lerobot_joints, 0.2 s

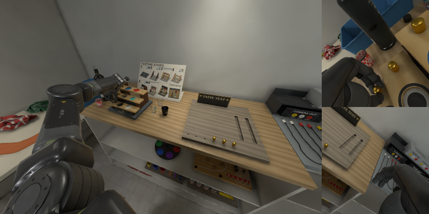R joints 125 82 -96 127 88 -72 32, 399 -300 234, 9 2 -100, 96 26 9, 72, tips 15 3 125, 24 90 126, 6 90 125, -10 40 66, -21 39 59. L joints 110 72 -122 57 62 -77 91, 407 761 71, -1 6 -100, 19 -98 -6, 5, tips 15 -37 124, 25 -59 126, 6 -56 124, -10 -43 56, -22 -42 51. Torso joints 287. Base. Head 37 34. Camera 83 54 513, 63 50 -59, 60 -80 -3
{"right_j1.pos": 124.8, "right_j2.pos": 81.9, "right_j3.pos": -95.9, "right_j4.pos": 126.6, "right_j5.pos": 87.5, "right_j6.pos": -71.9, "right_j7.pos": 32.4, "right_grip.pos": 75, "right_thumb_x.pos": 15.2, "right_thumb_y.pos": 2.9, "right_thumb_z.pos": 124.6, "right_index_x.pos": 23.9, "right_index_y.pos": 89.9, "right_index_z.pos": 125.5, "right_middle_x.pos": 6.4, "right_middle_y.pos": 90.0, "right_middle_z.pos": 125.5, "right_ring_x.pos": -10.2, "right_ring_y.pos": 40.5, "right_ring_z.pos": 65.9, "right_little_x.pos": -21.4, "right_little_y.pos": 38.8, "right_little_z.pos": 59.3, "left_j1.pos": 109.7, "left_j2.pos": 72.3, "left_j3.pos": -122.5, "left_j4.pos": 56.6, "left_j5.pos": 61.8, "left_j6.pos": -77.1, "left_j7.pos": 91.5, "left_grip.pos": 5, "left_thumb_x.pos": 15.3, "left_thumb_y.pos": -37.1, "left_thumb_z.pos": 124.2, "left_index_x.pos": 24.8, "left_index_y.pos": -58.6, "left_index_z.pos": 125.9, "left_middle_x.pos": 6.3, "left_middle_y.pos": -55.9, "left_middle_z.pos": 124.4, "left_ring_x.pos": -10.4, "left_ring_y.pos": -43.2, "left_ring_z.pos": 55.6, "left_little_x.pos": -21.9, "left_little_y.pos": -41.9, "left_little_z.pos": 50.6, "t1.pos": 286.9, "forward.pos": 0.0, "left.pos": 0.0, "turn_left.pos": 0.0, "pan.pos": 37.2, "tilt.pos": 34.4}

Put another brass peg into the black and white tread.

{"right_j1.pos": 124.8, "right_j2.pos": 81.8, "right_j3.pos": -95.9, "right_j4.pos": 126.6, "right_j5.pos": 87.5, "right_j6.pos": -71.9, "right_j7.pos": 32.5, "right_grip.pos": 75, "right_thumb_x.pos": 15.3, "right_thumb_y.pos": 2.9, "right_thumb_z.pos": 124.6, "right_index_x.pos": 23.8, "right_index_y.pos": 90.1, "right_index_z.pos": 125.5, "right_middle_x.pos": 6.3, "right_middle_y.pos": 90.2, "right_middle_z.pos": 125.5, "right_ring_x.pos": -10.3, "right_ring_y.pos": 40.6, "right_ring_z.pos": 65.2, "right_little_x.pos": -21.6, "right_little_y.pos": 38.7, "right_little_z.pos": 58.7, "left_j1.pos": 109.6, "left_j2.pos": 72.3, "left_j3.pos": -122.5, "left_j4.pos": 56.6, "left_j5.pos": 61.9, "left_j6.pos": -77.0, "left_j7.pos": 91.5, "left_grip.pos": 0, "left_thumb_x.pos": 15.8, "left_thumb_y.pos": -38.1, "left_thumb_z.pos": 123.7, "left_index_x.pos": 24.3, "left_index_y.pos": -58.1, "left_index_z.pos": 125.4, "left_middle_x.pos": 6.3, "left_middle_y.pos": -55.9, "left_middle_z.pos": 124.4, "left_ring_x.pos": -10.1, "left_ring_y.pos": -42.6, "left_ring_z.pos": 55.8, "left_little_x.pos": -21.5, "left_little_y.pos": -41.6, "left_little_z.pos": 51.1, "t1.pos": 286.7, "forward.pos": -0.1, "left.pos": 0.1, "turn_left.pos": 0.0, "pan.pos": 37.2, "tilt.pos": 34.4}
